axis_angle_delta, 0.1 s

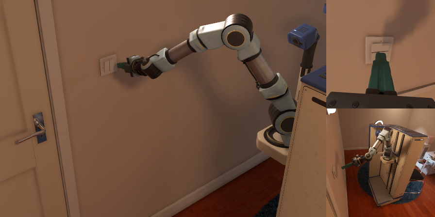R 507 -770 1218, 0 -94 -35, 0 35 -94, 0. Camera 1420 648 2084, -53 -65 -54, -78 63 1

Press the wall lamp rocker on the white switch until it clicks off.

position: -0.3 -2.9 -0.6; rotation: -0.58 -0.47 0.66 0.2; gripper: 0.0
